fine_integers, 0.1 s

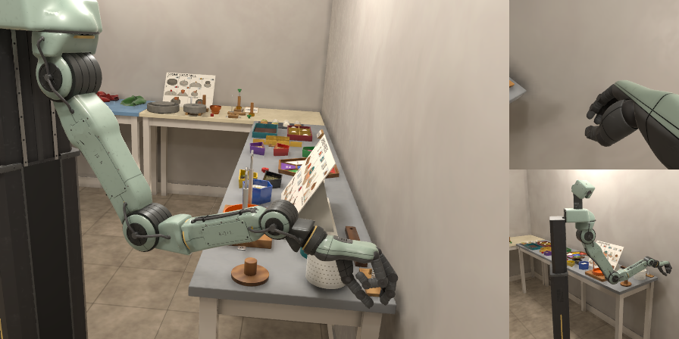R 827 170 108, 52 -1 -86, 79 38 48, 14, tips 19 39 149, 31 72 150, 8 72 150, -13 48 80. Base. Camera 1039 -695 632, -50 82 -29, 84 54 5
82697,17003,10786,14788,22062,4043,1390,1896,3933,14885,3078,7239,14979,764,7226,14954,-1335,4846,7953,0,0,0

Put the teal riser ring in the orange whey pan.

79622,19089,11861,12814,22873,4191,1388,1896,3896,14867,3033,7224,14991,716,7186,14953,-1307,4879,7875,-1,0,4
